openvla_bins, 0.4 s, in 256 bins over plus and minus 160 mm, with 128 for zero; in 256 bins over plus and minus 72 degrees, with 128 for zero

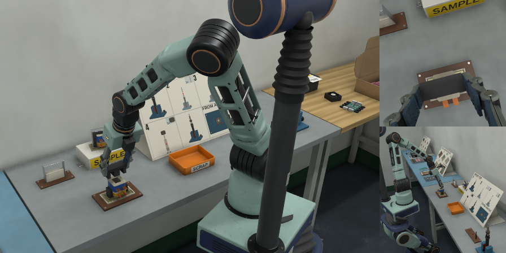R -232 123 1336, -24 68 69, 80 -26 55, 64. Camera 1675, 3 -88 -48

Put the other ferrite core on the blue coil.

129 137 133 128 128 128 97
